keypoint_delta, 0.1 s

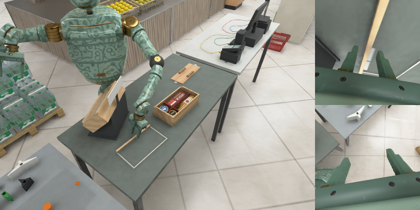R -766 605 900, -14 86 -49, -88 -34 -34, 80. L -154 985 809, -24 94 -24, 73 1 -69, 40. Base. Camera 1020, -1 68 74, 100 2 0

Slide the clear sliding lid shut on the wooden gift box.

R500500500 L499510498500500500500500500 B500500500
